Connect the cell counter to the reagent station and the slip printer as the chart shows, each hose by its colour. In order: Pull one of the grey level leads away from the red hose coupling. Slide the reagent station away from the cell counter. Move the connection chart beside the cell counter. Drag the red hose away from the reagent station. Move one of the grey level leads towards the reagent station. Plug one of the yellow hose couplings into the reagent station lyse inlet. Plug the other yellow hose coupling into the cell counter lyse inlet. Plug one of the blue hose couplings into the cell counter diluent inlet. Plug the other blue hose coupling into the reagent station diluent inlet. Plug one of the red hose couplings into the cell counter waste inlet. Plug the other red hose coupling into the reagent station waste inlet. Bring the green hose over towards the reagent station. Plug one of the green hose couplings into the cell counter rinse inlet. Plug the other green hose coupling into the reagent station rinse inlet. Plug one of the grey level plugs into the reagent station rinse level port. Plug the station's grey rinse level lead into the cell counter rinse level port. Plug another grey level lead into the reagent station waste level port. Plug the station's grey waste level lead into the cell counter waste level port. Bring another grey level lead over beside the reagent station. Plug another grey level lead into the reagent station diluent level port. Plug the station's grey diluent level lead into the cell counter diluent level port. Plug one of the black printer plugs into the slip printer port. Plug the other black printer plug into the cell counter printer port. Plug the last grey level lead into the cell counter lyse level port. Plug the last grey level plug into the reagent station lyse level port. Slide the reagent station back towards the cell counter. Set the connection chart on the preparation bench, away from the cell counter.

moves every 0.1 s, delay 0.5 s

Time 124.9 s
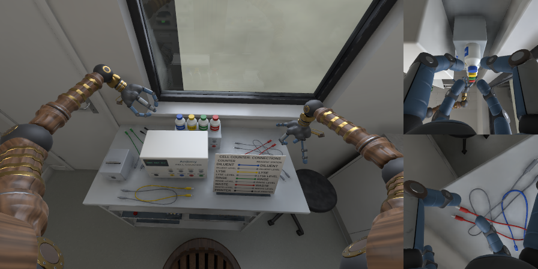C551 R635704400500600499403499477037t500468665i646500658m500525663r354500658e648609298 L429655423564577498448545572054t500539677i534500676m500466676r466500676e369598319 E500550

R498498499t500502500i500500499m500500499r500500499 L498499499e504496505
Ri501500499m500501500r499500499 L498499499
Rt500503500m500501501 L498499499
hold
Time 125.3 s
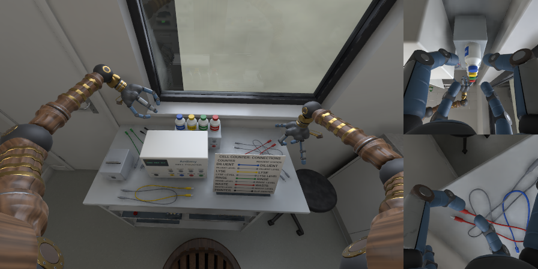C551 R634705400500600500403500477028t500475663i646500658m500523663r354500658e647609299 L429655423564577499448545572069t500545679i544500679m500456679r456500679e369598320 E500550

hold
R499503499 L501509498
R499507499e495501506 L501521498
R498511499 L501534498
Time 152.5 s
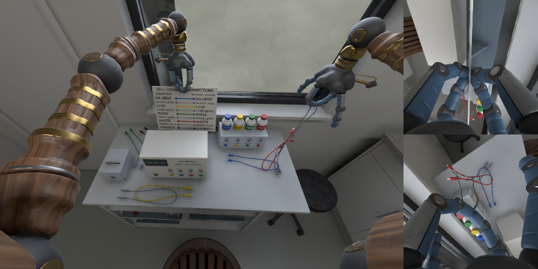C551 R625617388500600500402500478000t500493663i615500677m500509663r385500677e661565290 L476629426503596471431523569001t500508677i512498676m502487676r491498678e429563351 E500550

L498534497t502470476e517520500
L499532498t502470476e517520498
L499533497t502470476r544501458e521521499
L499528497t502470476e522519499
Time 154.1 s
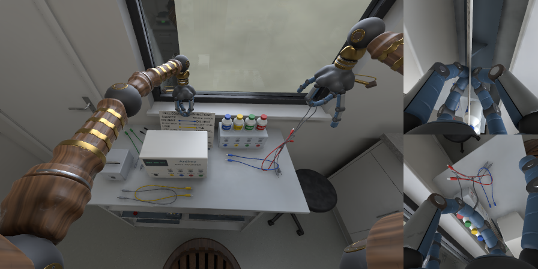C551 R624617388500600500402500478000t500493663i615500677m500509663r385500677e661565291 L476669429503596474431521570001t500508677i512498676m502487676r491498678e436583350 E500550

L499505496t501481487i485507492m495516491r531501477
Lt500497498i497501499m498503499r506500497
Lt500501500i501500500m500499500r499500500
L498504495t500501500i501500500m500498500r499500500
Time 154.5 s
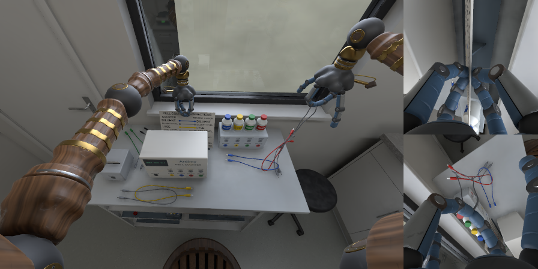C551 R624618388500600500402500478000t500493663i615500677m500509663r385500677e661565291 L476669429504596474431521569001t500508677i512498676m502487676r491498678e436583350 E500550

Lt500501499i502500499m500498499r499499499
Lt500501499i502501499m500498499r499500499
Lt500509500i509501501m499492501r490500499
Lt500515501i518502502m498482502r482501499
Lt500520501i522502502m498479502r476501499
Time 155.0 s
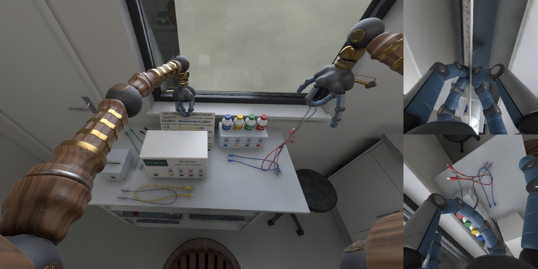C551 R624618388500600500402500478000t500493663i615500677m500509663r385500677e661565291 L476670429504596474431521569006t500510678i514497677m502485677r489499679e436584350 E500550

Lt500520501i522502502m499479502r479501501
Lt500520500i520501501m499480501r481501501
Lt500514500m500487501
Lt500508500i506500500m500494500
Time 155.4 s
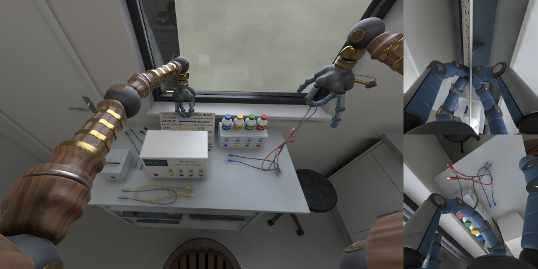C551 R625617388500600500402500478000t500493663i615500677m500509663r385500677e661565290 L476671429504597474431521569016t500516678i519498676m502480677r484499678e436584350 E500550

Li500500501m499500500
Lm500502500
Li498500500
Lr499500501
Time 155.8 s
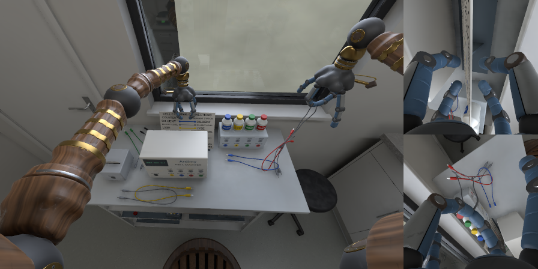C551 R625618388500600500402500478000t500493663i615500677m500509663r385500677e661565291 L476671429504597474431521569065t500541679i544500678m500456679r459500678e436584350 E500550

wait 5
L498494497
L498482497
L501471495501502500500
L509465491503505498500
L517465486505508497500e479481499
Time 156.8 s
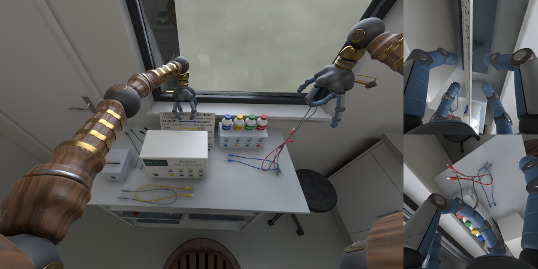C551 R625618388500600500402500478000t500493663i615500677m500509663r385500677e661565291 L476671429504597474431521569072t500546679i546500679m500454679r454500679e436584350 E500550

L528472480507510496500e479484498
L539482474508512496500e486490498
L544493472509514496500e492498498
L545500472509515495500e499503500
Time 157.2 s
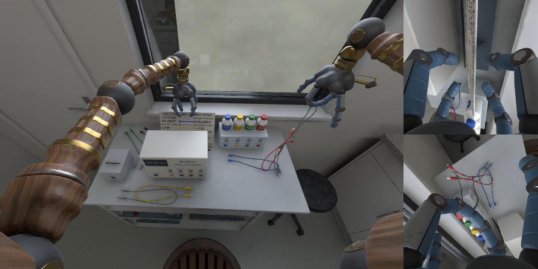C551 R625618388500600500402500478000t500493663i615500677m500509663r385500677e661565290 L478661427504597476434520572072t500546679i546500679m500454679r454500679e428579350 E500550

L542505473510515496500e501505500
L540506474510515496500e503506500
L538508475510516497500e507504501
L537507476510516498500
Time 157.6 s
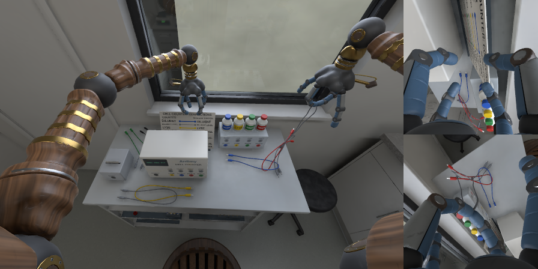C551 R625617388500600500402500478000t500493663i615500677m500509663r385500677e661565291 L494652419505599488449513585072t500546679i546500679m500454679r454500679e419573349 E500550

L536507476511515498500
L535508477511515498500
L534509477511515499500e516504502
L534509477511515500500e521500503
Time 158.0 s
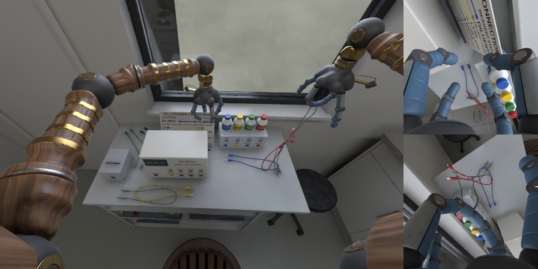C551 R625617388500600500402500478000t500493663i615500677m500509663r385500677e661565291 L512655408508600502471500596072t500546679i546500679m500454679r454500679e419573349 E500550

L534509478511515501500
L533509478512514501500
L533508478512514501500
L533509478512514502500
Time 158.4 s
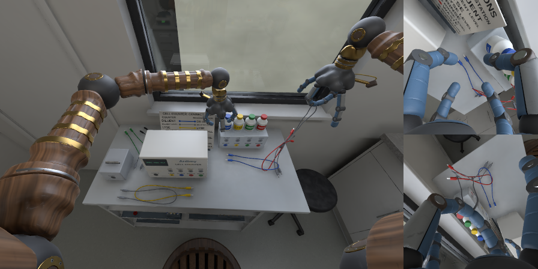C551 R625617388500600500402500478000t500493663i615500677m500509663r385500677e661565291 L529659399512598516494484599072t500546679i546500679m500454679r454500679e423575350 E500550

L533510478512514503500e532501500
L533510478512514504500e535501499
L534510478512514504500e539502498
L534512477512514504500e539503497
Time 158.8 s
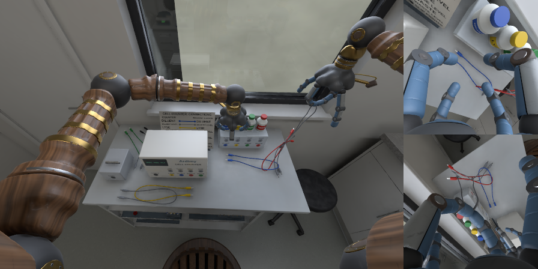C551 R624617388500600500402500478000t500493663i615500677m500509663r385500677e660565291 L544663391515594530516468593072t500546679i546500679m500454679r454500679e432574351 E500550

L534512478512513505500
L535512478512513506500
L536513477513513506500
L536515475513512506500
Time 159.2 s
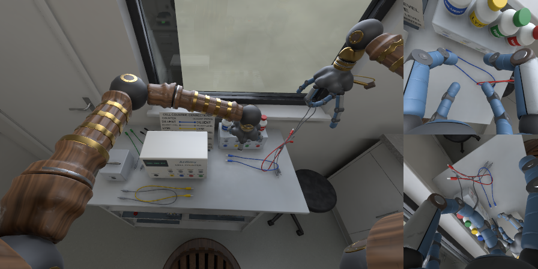C551 R624618388500600500402500478000t500493663i615500677m500509663r385500677e660566291 L559669382517589543537454580072t500546679i546500679m500454679r454500679e447576351 E500550

L538517475513512507500
L539520475513512507500e554511478
L539525476512511507500
L537530478512510507500
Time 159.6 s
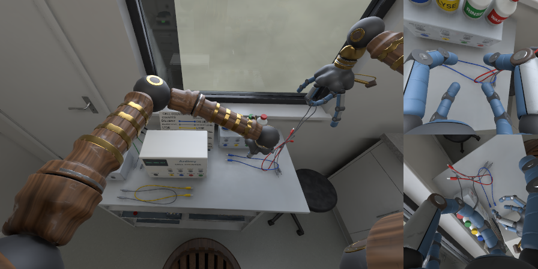C551 R624617388500600500402500478000t500493663i615500677m500509663r385500677e660565291 L575674374519581555556445561072t500546679i546500679m500454679r454500679e466577348 E500550

L532537484511509507500
L527540493510508506500
L516535502506505504500
L506525508
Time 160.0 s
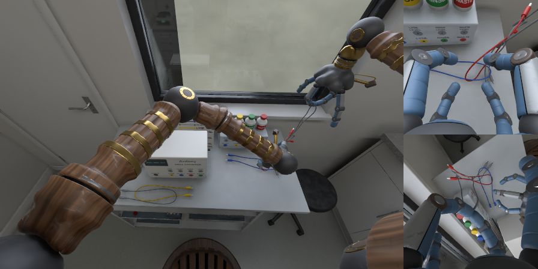C551 R624617388500600500402500478000t500493663i615500677m500509663r385500677e660565291 L593683364521572566572443539072t500546679i546500679m500454679r454500679e489582339 E500550

L500513508
L498504503500500499500
hold
hold
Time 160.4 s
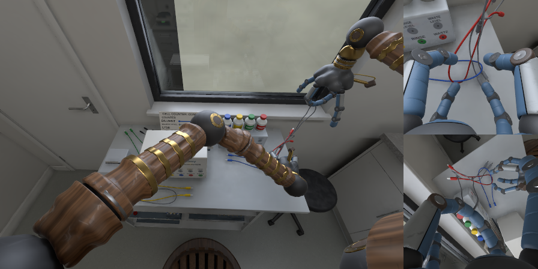C551 R624617388500600500402500478000t500493663i615500677m500509663r385500677e659565292 L605699361522565573581446523072t500546679i546500679m500454679r454500679e504594327 E500550

L504503508t500498500i498500500m500502500r503500500
L508508519t500495500i496500500m500505500r506500500e509509489
L510512524i496500500e511513485
L510514525500499500500t500496500i496500500m500505500e513518481
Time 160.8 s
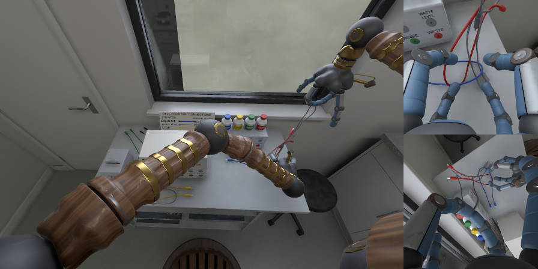C551 R624617388500600500402500478000t500493663i615500677m500509663r385500677e660565292 L606703363522564573581446523072t500546679i546500679m500454679r454500679e505597325 E500550

L508516522t500497499i495500499m500506499r507500498e513521479
L505514519t500488495i482500493m500518493r519500492
L501508510t500498499i497500499m500503499r504500498
Lt500503502i503500502m500496502r495500502
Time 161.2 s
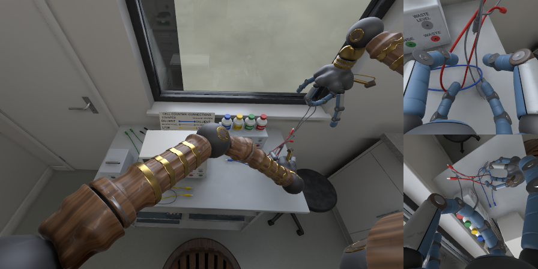C551 R624618388500600500402500478000t500493663i615500677m500509663r385500677e660565292 L609706371522564573581446523064t500542679i543500679m500457679r458500679e508600322 E500550

hold
Lm500494502
L499499499t500501500
hold
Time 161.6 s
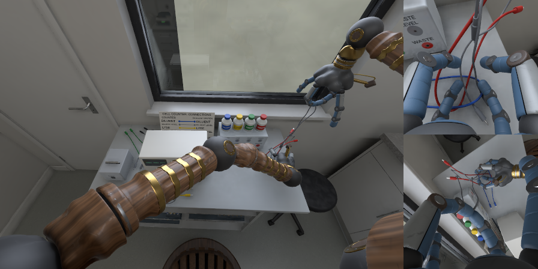C551 R624617388500600500402500478000t500493663i615500677m500509663r385500677e659565292 L612712379521565573581446524044t500533676i531500675m500470675r471500675e511607315 E500550

hold
hold
L499498499t500497500i496500500m500503500r504500500
L499498500t500495500i495500500m500505500r505500500
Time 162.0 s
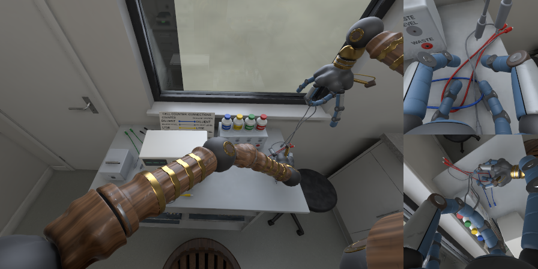C551 R624617388500600500402500478000t500493663i615500677m500509663r385500677e660565292 L612713379522564573581446524060t500540679i539500679m500460679r461500679e512607315 E500550

Li495500500m500505500r505500500
Lt500495500i494500500m500505500r506500500
Lt500495500i495500500m500505500r505500500
Lt500495500i494500500m500505500r506500500
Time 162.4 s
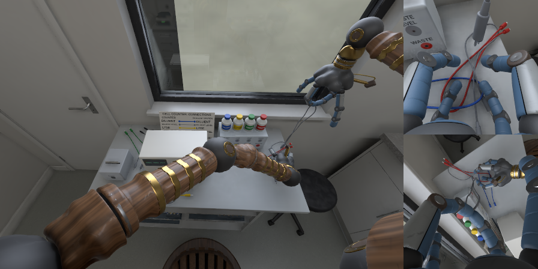C551 R624617388500600500402500478000t500493663i615500677m500509663r385500677e660565292 L612713379522564573581446524059t500540679i539500679m500460679r461500679e512607315 E500550

Lt500495500i494500500m500505500r506500500
Lt500495500i494500500m500505500r506500500
Lt500495500i494500500m500505500r506500500
Lt500495500i494500500m500506500r506500500
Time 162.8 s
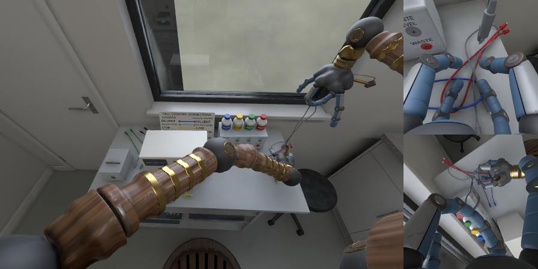C551 R624617388500600500402500478000t500493663i615500677m500509663r385500677e660565292 L612713379522564573581446524047t500533679i533500679m500466679r468500679e512607315 E500550

L498498499t500495500i494500500m500506500r506500500
Lt500495500i494500500m500506500r506500500
L498498499t500495500i494500499m500506499r506500499
Lt500495500i493500499m500506499r506500499
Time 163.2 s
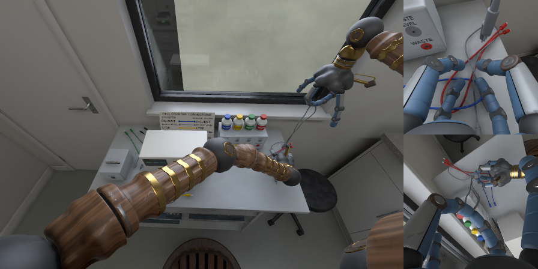C551 R624617388500600500402500478000t500493663i615500677m500509663r385500677e660565292 L612713379522564573581446524035t500527679i526500679m500472679r474500679e512607315 E500550

Lt500495500i494500500m500506500r506500500
Lt500495500i495500500r505500500
Lt500495500i495500500m500505500r505500500
Lt500495500i494500500m500506500r506500500
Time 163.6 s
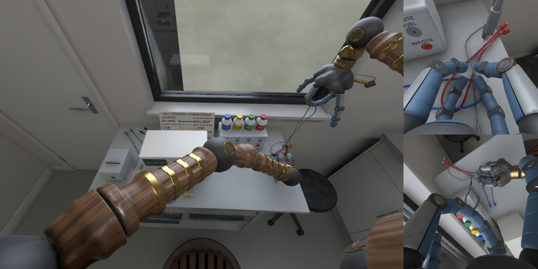C551 R624617388500600500402500478000t500493663i615500677m500509663r385500677e660565292 L612712379522564573581446524022t500521679i519500679m500479679r481500679e511607316 E500550

Lt500495500i494500500m500506500r506500500
Lt500494499i494500499m500506499r506500499
Lt500493499m500508498
Lt500495497i493500496m500507496r507500496
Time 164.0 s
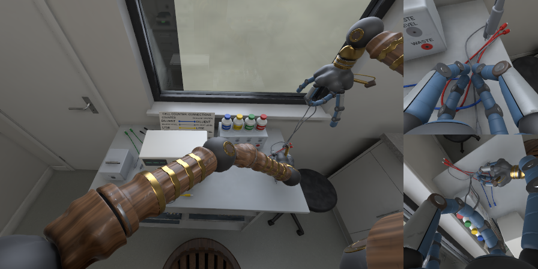C551 R624617388500600500402500478000t500493663i615500677m500509663r385500677e660565292 L612712379522564573581446524011t500515679i513500679m500484679r487500679e511607316 E500550

L498498498t500495496i491500495m500509495r509500495
L496491491t500500498i497500497m500503497r503500497
L493484482t500513500i512500499m500488499r487500499
L484480474499499500500t500524501i525500499m500477499r475500499
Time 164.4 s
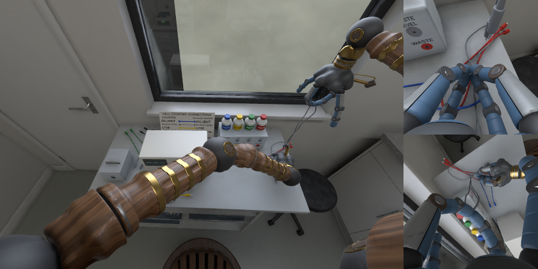C551 R624617388500600500402500478000t500493663i615500677m500509663r385500677e660565292 L612712379522564573581446524005t500512680i511500681m500487681r489500681e511607316 E500550

L474478469498498500500t500524500i526500499m500476499r474500499
R491498494500501500500 L465482468496497500500t500515499r481500500e479479524
R481496487e501495498 L458488470494496500500e477483523
R470495479500502500500e502484495 L453491472494494500500
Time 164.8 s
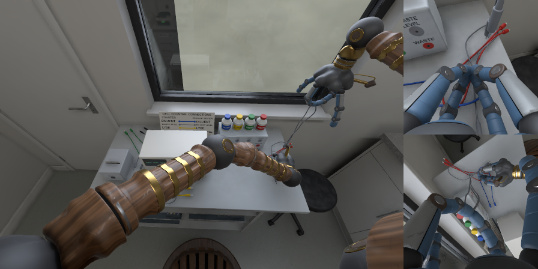C551 R624617388500600500402500478000t500493663i615500677m500509663r385500677e659565292 L611709375522564573581446524008t500514679i512500680m500486679r488500679e509603319 E500550

R462494474500503500500e502483494 L451493473493494501500
R459494471500503500500e502492495 L451495473492493501500
R459496470499503501500e500501500 L451497474492493501500
R459496471499504501500e500501501 L452496476492493501500
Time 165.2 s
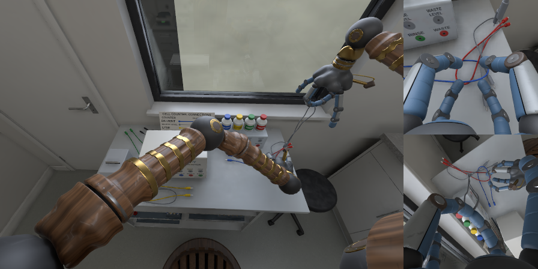C551 R620617386500600500402500479000t500493663i615500677m500509663r385500677e660564291 L597702362520568571579446529054t500537679i536500678m500463678r463500679e499594330 E500550

R459498471500504501500e499500502 L451498476492492502500
R458498470500504501500e497498505 L450498476492492502500
R458498469499504501500 L450498475492492502500
R458499469499504501500 L450498476493492502500
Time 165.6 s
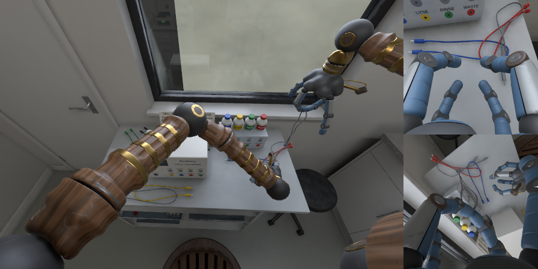C551 R604615374501600500401501484000t500493663i615500677m500509663r385500677e661559288 L576700350514575564576450542056t500538679i538500679m500462679r462500679e486591339 E500550

R459500470499504500500 L450498476493492502500
R460501470499504500500e493497514 L450498476493492502500
R459501469499504501500e492497515 L450499476493492502500
R459502468499504501500e491499517 L450499476494493502500
